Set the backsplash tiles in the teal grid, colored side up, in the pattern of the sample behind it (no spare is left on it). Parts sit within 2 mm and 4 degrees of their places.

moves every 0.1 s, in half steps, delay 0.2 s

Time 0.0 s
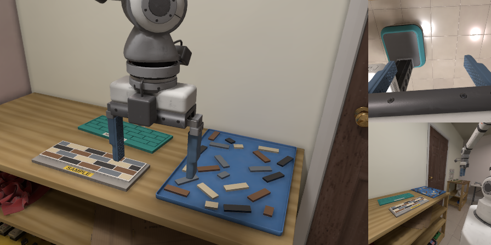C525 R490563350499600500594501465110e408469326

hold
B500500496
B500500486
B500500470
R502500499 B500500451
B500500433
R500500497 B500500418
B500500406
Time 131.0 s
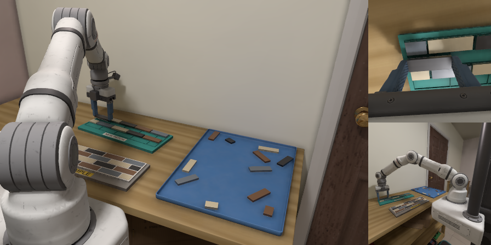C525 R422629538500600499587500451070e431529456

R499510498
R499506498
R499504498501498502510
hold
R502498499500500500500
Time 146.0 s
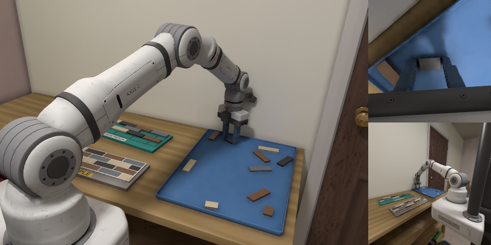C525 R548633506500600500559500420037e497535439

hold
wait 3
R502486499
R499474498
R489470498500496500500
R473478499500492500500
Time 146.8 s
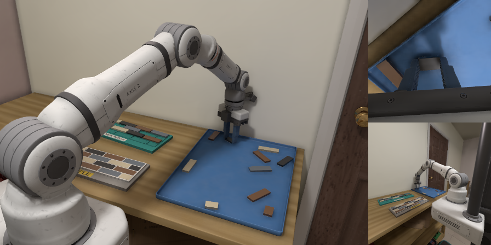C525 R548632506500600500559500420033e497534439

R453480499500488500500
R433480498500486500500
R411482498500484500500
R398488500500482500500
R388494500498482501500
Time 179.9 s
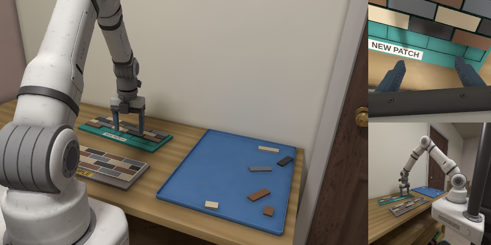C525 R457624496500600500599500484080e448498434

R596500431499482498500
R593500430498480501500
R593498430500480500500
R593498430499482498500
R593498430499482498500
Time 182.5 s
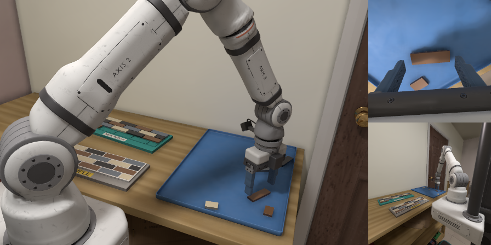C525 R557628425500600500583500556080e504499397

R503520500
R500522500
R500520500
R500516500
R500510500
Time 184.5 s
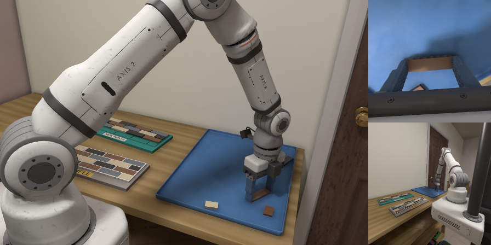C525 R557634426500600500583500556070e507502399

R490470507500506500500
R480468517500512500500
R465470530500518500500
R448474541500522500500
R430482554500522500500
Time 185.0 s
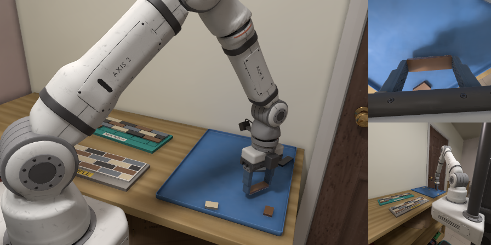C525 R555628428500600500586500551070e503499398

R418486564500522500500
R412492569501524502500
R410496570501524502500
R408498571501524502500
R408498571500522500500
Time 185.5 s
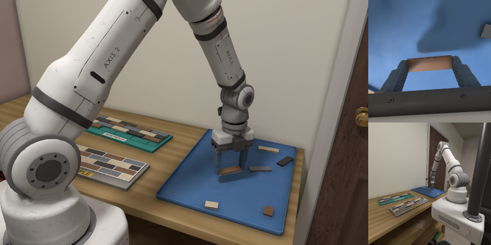C525 R535624442500600500595500532070e492493405

R408498571500522500500
R408500571501524502500
R408500571501524502500
R408500571501524502500
R408500571501524502500
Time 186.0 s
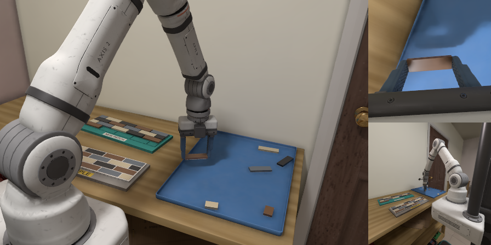C525 R511624460500600500599500512070e479491414

R410500570501524502500
R410500570501522502500
R408500571500522500500
R408500571500524500500
R408500571501524502500
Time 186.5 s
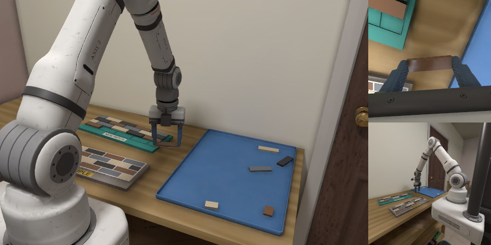C525 R488624478500600500600500491070e467493424

R410502570501524502500
R410508570501524502500
R412512569501522502500
R416512566501522502500
R427512556502524499500
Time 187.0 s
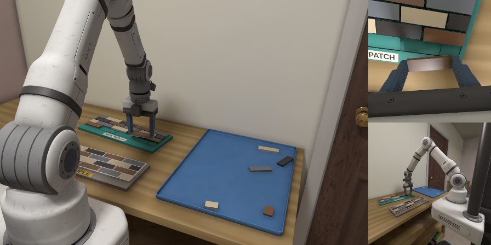C525 R464625496500600499595500470070e454498433

R442510546502524499500
R458508531501518502500
R477506519501512502500
R489504508500508500500
hold
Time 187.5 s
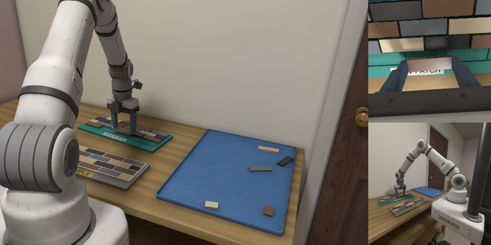C525 R448628508500600500588500453070e445504441

R500498500500500500500
hold
hold
R500504500
R503508500
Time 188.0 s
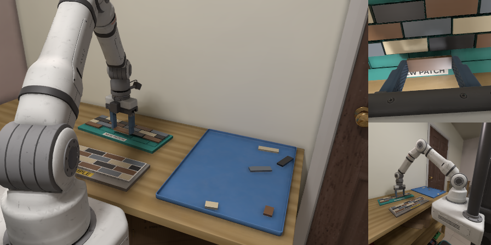C525 R447628509500600500587500451070e444505442

R503512500
R503514500
R500514500
R500510500
hold
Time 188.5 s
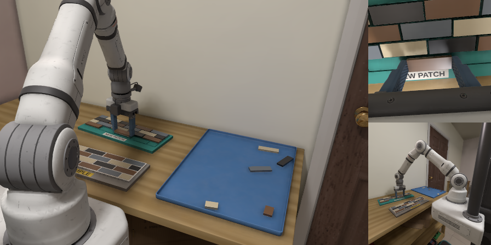C525 R448631509500600500587500451070e444507443

R500502500500500500510
hold
hold
hold
hold
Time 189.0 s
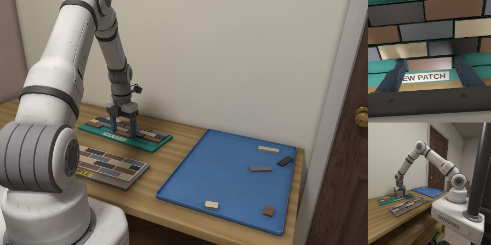C525 R448632509500600500587500451080e445508443

hold
R499488498
R500478497
R508472490500498500500
R515476480500496500463
R528478463500494500500
R539480448500494500500
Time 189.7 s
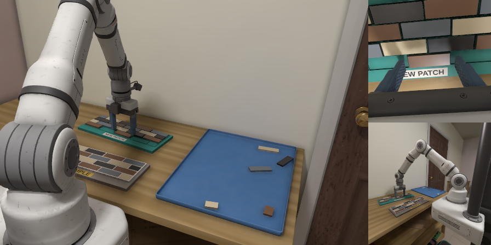C525 R448628508500600500587500452080e445505442

R552484432500492500500
R560488422500492500500
R564494414500492500500
R566496410500494500500
R566498410499494498500
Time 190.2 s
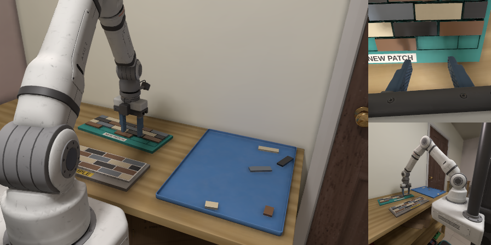C525 R459624494500600500590500457053e450496433

R568498412499492498500
R568500412499492498500
R569500410498492501500
R568500412498494501500
R568500412499494498500
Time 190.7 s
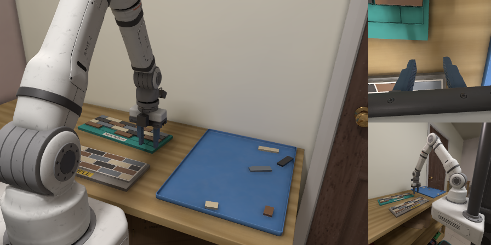C525 R477624472500600501593500463043e460489421

R568500412499492498500
R568500412499492498500
R569500410499492498500
R568500409499492498500
R568502412499494498500
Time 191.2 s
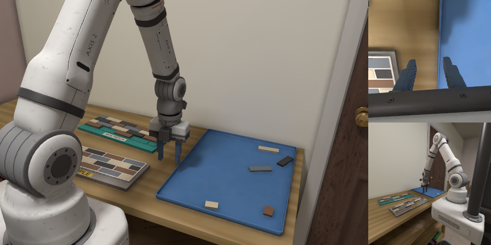C525 R495624449500600501595501469043e470485410

R568506412499494498500
R567510414498492501500
R562512418498492501500
R556512430499492498500
R543512443499494498500
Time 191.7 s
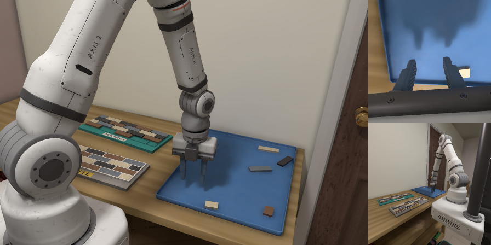C525 R512625427500600500597501475043e480484399

R531508461499494498500
R520506476
R509502489
hold
hold
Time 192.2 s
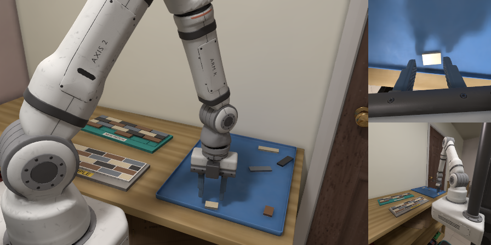C525 R523628414500600500598500481043e488485392

hold
R500508500
R500514500
R500520500
R502522499
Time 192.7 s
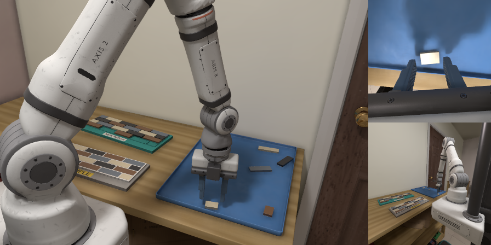C525 R523629413500600500598500481043e488486393

R500522500
R500516500
R500508500
R500504500
hold
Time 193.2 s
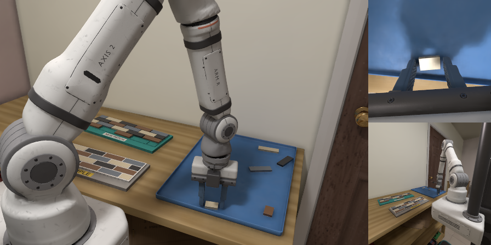C525 R523633413500600500598500481043e492489395

R500500500
R500498500500500500460
R500498500500500500460
R500500500500500500460
hold
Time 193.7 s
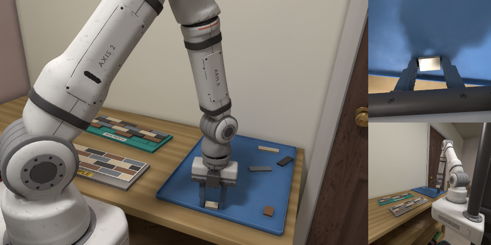C525 R523634413500600500598500481036e493489395

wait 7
R500486500
R498474501
R494468509500502500500
R486472522500504500500
R476476543500508500500
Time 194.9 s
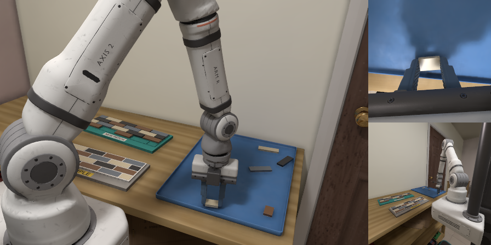C525 R523631413500600500598500481033e491488394

R466478560500508500500
R456482580500510500500
R448486593501510502500
R443492600501510502500
R442496602501510502500
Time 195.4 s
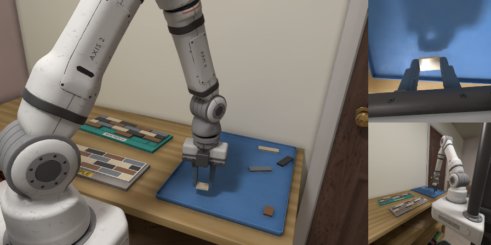C525 R516625425500600499597499475033e482484398

R440498603501510502500
R441500604503510500500
R441500604503510500500
R441502604501510502500
R441504604500510500500
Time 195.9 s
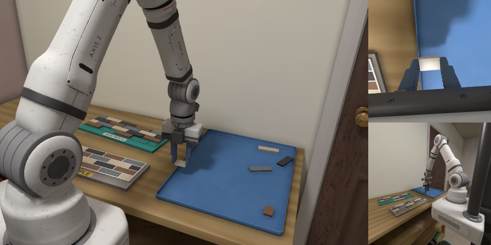C525 R501624451500600500594500466033e473486411

R441508604500510500500
R443510600503510500500
R447512595501510502500
R455512582501510502500
R461512566500508500500
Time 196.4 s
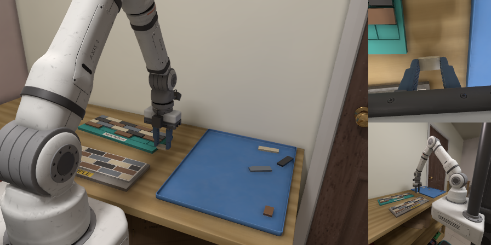C525 R485625477500600499591500458033e464493425

R473508545503508500500
R485504527
R494502512
R497502502500502500500
R500500500
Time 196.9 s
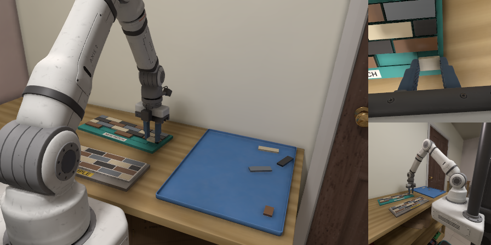C525 R476628492500600500587500451033e460499433

hold
hold
hold
R500504500
R503508500
R503512500
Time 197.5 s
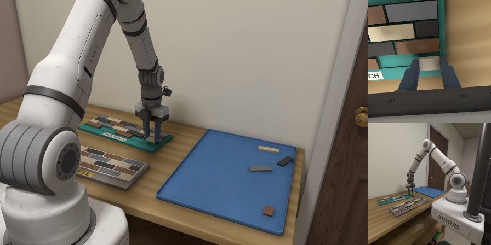C525 R476628493500600500587500450033e460499434

R503514500
R500512500
R500510500
R500506500
R500504500500500500510
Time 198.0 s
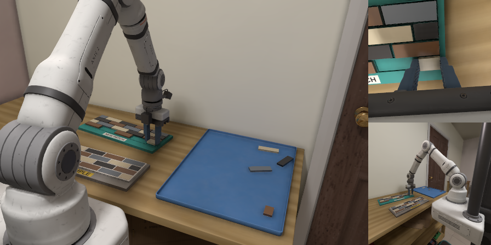C525 R476631493500600500587500450033e460501435

hold
hold
hold
hold
hold
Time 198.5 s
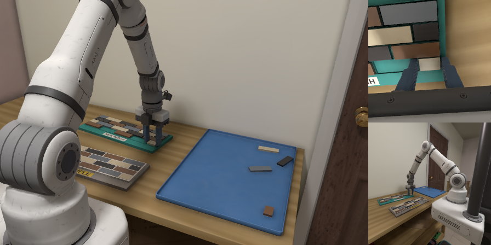C525 R476632493500600500587500450043e461502436

R500488500
R502478499
R512472496500502500500
R524476493500504500489
R546478490500506500500
R565480484500508500500
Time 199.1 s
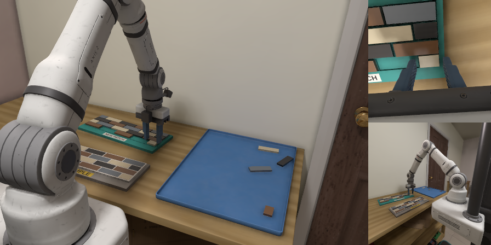C525 R477629493500600500587500450043e461500434

R587484481500508500500
R600490476500508500500
R609494475499508498500
R613496473499508498500
R614498474500510500500
